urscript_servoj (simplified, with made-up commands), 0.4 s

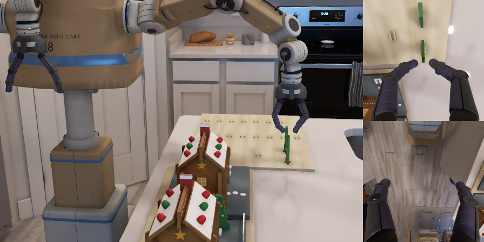R joints 126 -13 -106 79 -73 39 92, 347 7 291, 0 0 -100, 0 100 0, 126, tips 0 -74 146, 0 74 147. L joints 124 52 111 78 44 28 40, 135 719 119, 0 1 -100, 1 100 1, 21, tips 0 19 146, 0 -19 146. Torso joints 651. Base. Camera 1588 587 604, -94 -13 -30, -13 99 -2
right: servoj([2.2057, -0.2195, -1.8423, 1.3780, -1.2786, 0.6829, 1.6134])
right: rq_move(0)
right: set_thumb([0.000, -0.074, 0.146])
right: set_index([0.000, 0.074, 0.147])
left: servoj([2.1698, 0.9149, 1.9286, 1.3700, 0.7716, 0.4910, 0.6980])
left: rq_move(213)
left: set_thumb([0.000, 0.019, 0.146])
left: set_index([0.000, -0.019, 0.146])
set_torso([0.651])
set_base([0.000, 0.000, 0.0000])

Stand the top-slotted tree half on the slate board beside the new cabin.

left: servoj([2.0918, 0.9740, 2.0330, 1.3227, 0.7355, 0.4674, 0.6924])
left: rq_move(212)
left: set_index([0.000, -0.020, 0.147])
